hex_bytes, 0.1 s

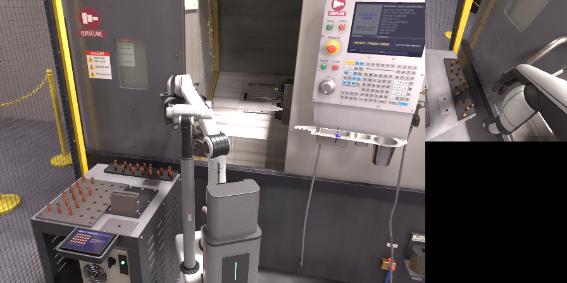R -222 649 1742, -1 100 1, -45 -1 89, 77, tips 21 15 177, 33 112 178, 9 115 178, -14 57 94, -30 55 85. Base. Camera 1863, 0 40 92, 100 -1 0

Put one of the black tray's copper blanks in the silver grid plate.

82380E8567F58047E592C80082A8008007D28028007CD800800800800800800800800800800
